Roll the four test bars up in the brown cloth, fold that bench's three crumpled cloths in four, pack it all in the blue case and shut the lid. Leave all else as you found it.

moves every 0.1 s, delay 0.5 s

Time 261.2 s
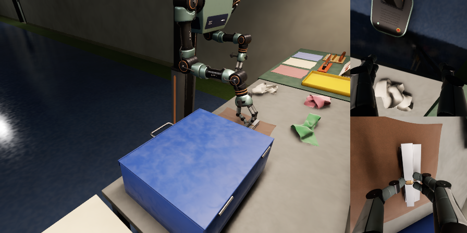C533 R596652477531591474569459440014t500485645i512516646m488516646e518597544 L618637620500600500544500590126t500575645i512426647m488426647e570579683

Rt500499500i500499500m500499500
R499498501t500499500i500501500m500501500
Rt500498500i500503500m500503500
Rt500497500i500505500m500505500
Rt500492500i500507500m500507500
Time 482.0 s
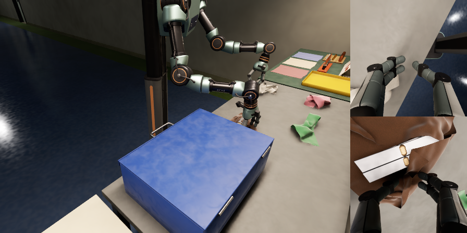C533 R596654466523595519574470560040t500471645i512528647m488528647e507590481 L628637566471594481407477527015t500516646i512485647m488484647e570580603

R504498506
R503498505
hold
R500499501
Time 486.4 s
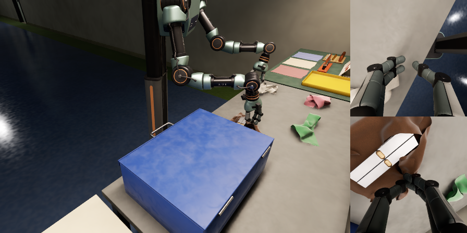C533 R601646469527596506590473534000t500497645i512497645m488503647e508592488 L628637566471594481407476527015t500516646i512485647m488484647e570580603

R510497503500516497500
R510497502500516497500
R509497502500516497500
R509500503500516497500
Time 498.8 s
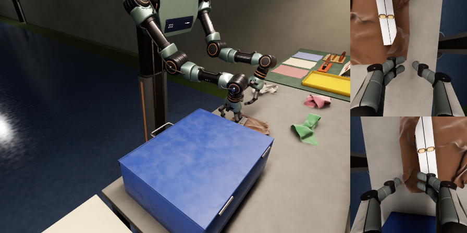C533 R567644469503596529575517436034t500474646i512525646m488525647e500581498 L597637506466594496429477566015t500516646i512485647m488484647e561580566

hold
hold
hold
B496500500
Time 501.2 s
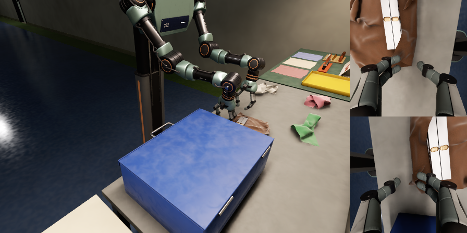C533 R562645474505596528573516433032t500475646i512525646m488524647e493581503 L595644503483597484425498566034t500526646i512475647m488476647e550582571

Rt500498501m500501501
hold
hold
hold
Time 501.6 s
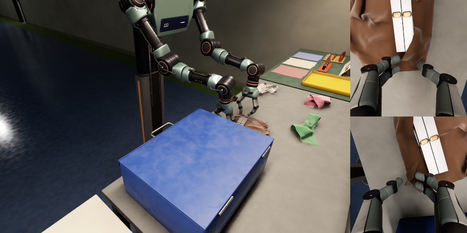C533 R563650471514596522561509422022t500480645i512520646m488519646e490584504 L599651497493599485425504566034t500526646i512475647m488476647e553578566

R500502501499501499500 L499502500
R500505501498501499500 L499505500
R500507502497500498500 L499506501
R500506502497500498500 L499506502
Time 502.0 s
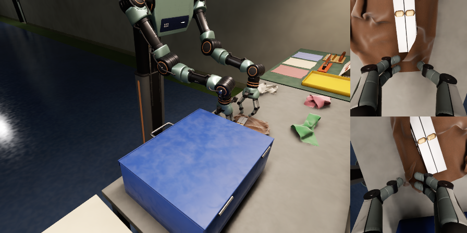C533 R563650471515596522561509421024t500479646i512520646m488520647e490584504 L600651497494599485425505566034t500526646i512475647m488476647e553578566

R500506502498500498500 L500505501
R500505501498501498500 L499505501
R500506501498501498500 L500505501
R500506501498500498500 L499506501
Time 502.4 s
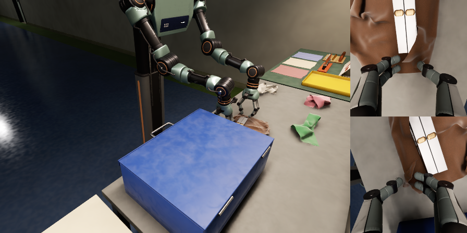C533 R563652471516597520561506421024t500479646i512520646m488520647e489585505 L599653497493599485425505566034t500526646i512475647m488476647e553578566

hold
hold
hold
hold
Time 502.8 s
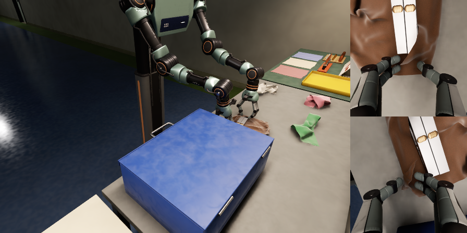C533 R563655471519597517560502420024t500479646i512520646m488520647e488586507 L599656497493599485425505566034t500526646i512475647m488476647e554577566

hold
Rt500502500i500499501m500498500 Lt500498500i500502500m500503500
Rt500506500i500496501m500494500 Lt500495500i500505500m500506500
Ri500495500 Lt500495500
Rt500506500i500494500m500494500 Lt500495500i500505500m500506500
Rt500506500i500494500m500494500 Lt500495500i500505500m500506500
Rt500506500i500494500m500494500 Lt500495500i500505500m500506500
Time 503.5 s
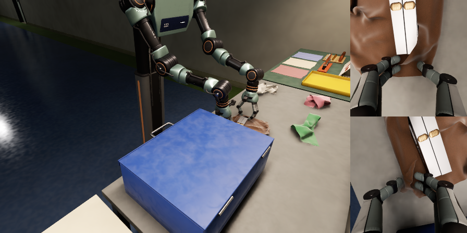C533 R563656471520597516560501420024t500479646i512520646m488520647e488586507 L600656497493599485425505566033t500526646i512475647m488476647e555577566

Rt500506500i500494500m500494500 Lt500495500i500505500m500506500
Rt500506500i500494500m500494500 Lt500495500i500505500m500506500
Rt500506500i500494500m500494500 Lt500495500i500505500m500506500
Rt500506500i500494500m500494500 Lt500495500i500505500m500506499
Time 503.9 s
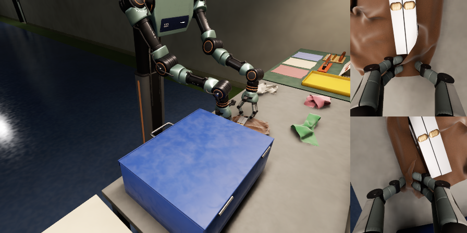C533 R563656471520597516560501420010t500486646i512514647m488513647e488586507 L599656497493599485425505566021t500520646i512481647m488483647e555577566

Rt500506499i500493499m500494499 Lt500495500i500505500m500506499
Rt500504498i500496498m500496498 Lt500495500i500505500m500506500
Rt500517491i500486493m500486493 Lt500495500i500505500m500505500
Rt500528483i500477488m500477488 Lt500495500i500506500m500505500
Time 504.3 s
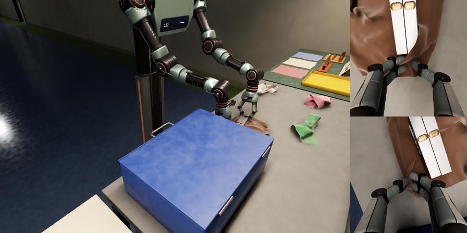C533 R564656471520597516560501420000t500493646i512508647m488507647e488586507 L600656497494599485425505565009t500514646i512487647m488489647e555577566

Rt500533478i500473485m500473485 Lt500494500i500506500m500505500
Rt500532478 Lt500494499i500506499
Lt500495498i500503499m500505498
Lt500483491i500513494m500515493
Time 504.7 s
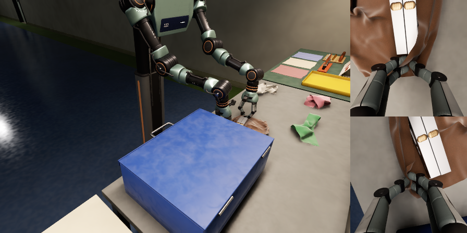C533 R563656471520597516560501420000t500494646i512506648m488506647e488586507 L600656497494599485425505565000t500509646i512492647m488495647e555577566

Lt500472483i500521488m500523487
Lt500468478i500526485m500527484
hold
Lt500473481i500524486m500520487
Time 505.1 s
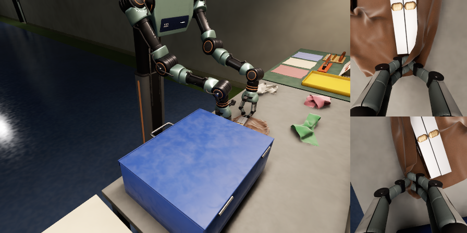C533 R563656471520597516561501420000t500495646i512505647m488505647e488586507 L600656497494599485425505565000t500507647i512496648m488496648e554577566

L500499501t500480488i500521489m500510494
Rt500528481i500477487m500477487 Lt500485491i500518491m500506496
Rt500524486i500480490m500480490 Lt500490495i500514493m500503499
Lm500503498
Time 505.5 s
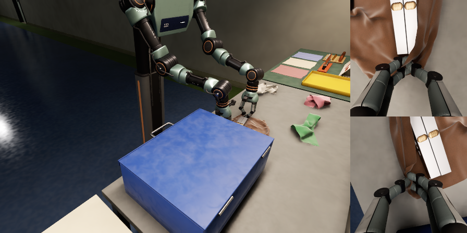C533 R563656471520597516560501420000t500495646i512505647m488505647e488586507 L599657497493599485425505566000t500500643i512496647m488508643e554577566

Rt500525485 Lm500504498
Ri500480489 Li500514493
R501496500499499500500t500526484i500479489m500479489 L500496501500499500500
R504488496499497500500i500478488m500478488 L500489502500499502500
R506480493499495499500t500525485i500480489m500479489 L500484503499499503500
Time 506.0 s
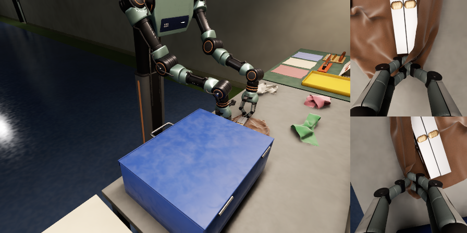C533 R563656471520597516560501420000t500495646i512505647m488505647e488586507 L599657497493599485425505566000t500500643i512495648m488506643e555577566

R507478491499493499500t500519489i500484492m500484492 L501482504499498504500
R507480491498493500500t500517492i500486494m500486494 L501484503
R509485490497494499500 L503487501499498502500
R511490488497494498500t500517491 L504491499499498501500
R513495485495494497500 L507494497499497499500
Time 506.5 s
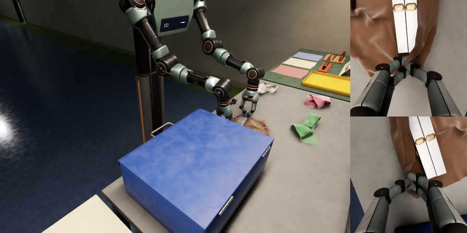C533 R565652469520597516564500423000t500495646i512505647m488505647e489585506 L600653497492598484424504565000t500500643i512495648m488506643e554577566

R514498484494494496500i500486493 L508498496500497498500
R514500484494494495500 L508499496499497498500
R512499486495495496500t500519490i500485493m500485493 L507498497499497498500
R505499493t500521488i500482491m500482491
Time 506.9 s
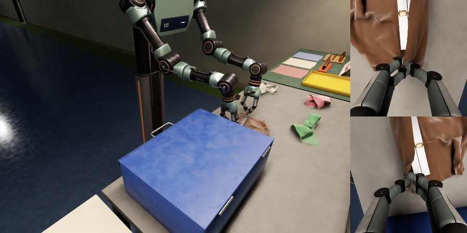C533 R569646465520597514571496429000t500495647i512506648m488505648e493582502 L601648498489598483422502562000t500500643i512495648m488506644e555578567

R501498498499500499500t500524485i500480489m500480489 L500499500
Rt500527483i500478488m500478488
Rt500529480i500476486m500476486
Rt500530479i500475485m500475485
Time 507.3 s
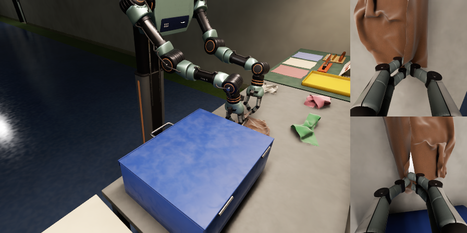C533 R575646458524597509576487436000t500495646i512506648m488505648e496578498 L605648496492598481419505559000t500500643i512495648m488506644e557576566

Rt500531478i500474485m500474485
R499500500 L500500501
R501503497498499499500 L501502500500500499500
R504506495496498498500 L503505499499499498500
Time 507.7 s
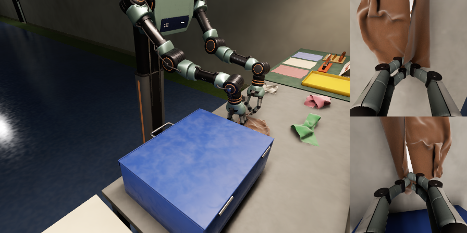C533 R576646458525597508576486436000t500495646i512505647m488505647e496577498 L605648495493598481419505558000t500500643i512495648m488506644e558575566

R505507493495498498500 L504506498
R505507493496498498500 L504506498499499498500t500488493i500516492m500506497
R505507492496498498500 L505506498t500485491i500518490m500508495
R504507492496498498500 L504507498500500498500t500482489i500520489m500511494
R504507492495499498500 L505505498499499498500t500480486i500523487m500513492
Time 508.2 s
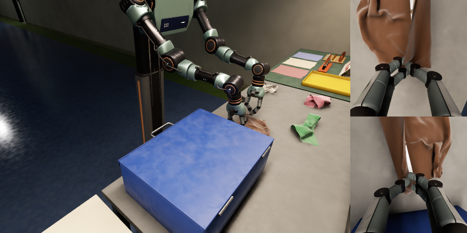C533 R577648456526596506576484438000t500495646i512505647m488504647e497577497 L606649495494598481419506558000t500500643i512495648m488506644e558575565

R503509493496499498500 L504505499499499498500t500477484i500525485m500515490
R501507496 L504503500t500476482i500526484m500516489
Lt500476483m500515490
R497506499499500501500
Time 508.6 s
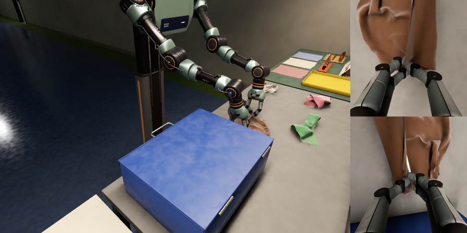C533 R580651454528596502578478441000t500495646i512505647m488504647e499574495 L608652493496598480418508557000t500500643i512495648m488506643e561572564

hold
hold
hold
hold
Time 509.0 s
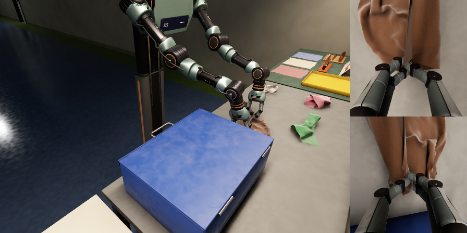C533 R582651452531595499578474443000t500495646i512505647m488504647e500572494 L609654492498598479418510556000t500499643i512495648m488508643e562570563

Rt500530479i500475485m500475485 Lt500478484i500525485m500514491
Rt500520487i500484491m500484491 L500500503t500488491i500516490m500504496
Rt500501496i500500497m500500497 Lt500506500i500500497m500488502
Rt500489499i500510499m500511499 Lt500518503i500490499m500483503
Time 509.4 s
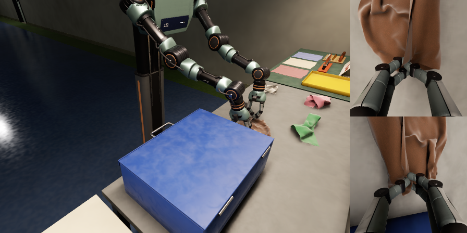C533 R582652452531595499578474443000t500495646i512505647m488504647e500573494 L609654492498598479418510556000t500498643i512495648m488508643e562570563

R496503499t500487500i500511500m500512500 Lt500520504i500488499m500481504
Rt500487501i500511501m500513500 Lt500521505i500489500m500480506
Rt500494501i500505501m500505501 Lt500517505i500494500m500480507
Lt500506502i500499500
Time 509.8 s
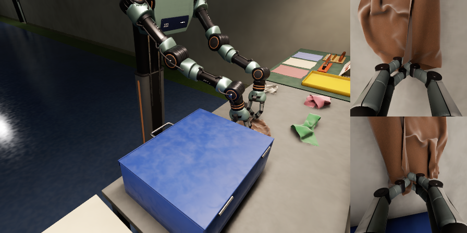C533 R582652452531595499578474443000t500495645i512506646m488505647e500573494 L609654492498598479418510556000t500499642i512495647m488505642e562570563

Rt500501500i500499500 Li500501500
Rt500501500m500499500 Lm500498500
hold
Lt500499500
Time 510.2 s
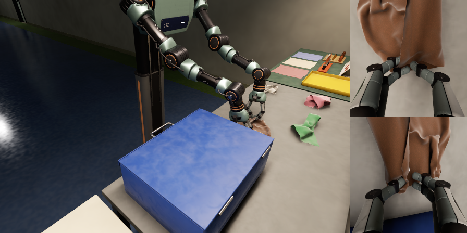C533 R581653451530595498578475443018t500482645i512517646m488517646e500573494 L609654492498598479418510556015t500518646i512483646m488488646e562571563

hold
hold
hold
R498498502 L498498502
L498498503
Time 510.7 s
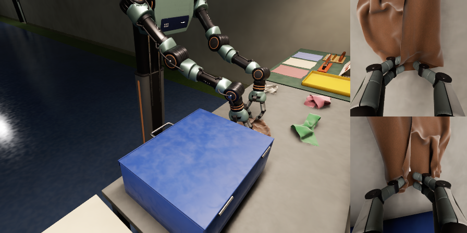C533 R581653451530595498578475443017t500483645i512516647m488516647e500573494 L609654493498598479418510556016t500517646i512484646m488484647e562571563

R498498502
hold
L499498501
hold
R499496500t500495500i500506500m500505500 L500495500t500505500i500495500m500495500
R501485500t500491500i500509500m500509500 L502484498t500509500i500491500m500491500
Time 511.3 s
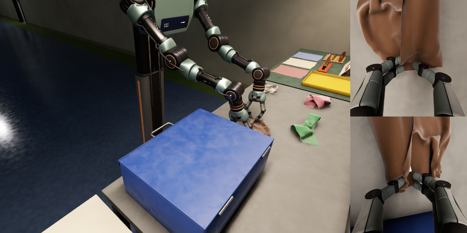C533 R581653452530595498578475443017t500483645i512516647m488516647e499573495 L609654493498598479418510556016t500517646i512484646m488484647e561571563

R502476500500500499500m500508500 L504474496499500499500
R504474500500501498500 L505473495496501498500
R503479500500502497500 L505477494494501496500
R504483498499502496500 L506483493493501495500
R503487497499502495500 L505487493492502495500
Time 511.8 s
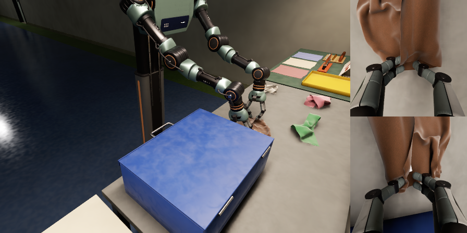C533 R581652451530595498578475443021t500480645i512518647m488518647e499574495 L609653493498598479418510556020t500519646i512482646m488482647e561571563

R502493498 L503493496494501497500
hold
L499499501
hold
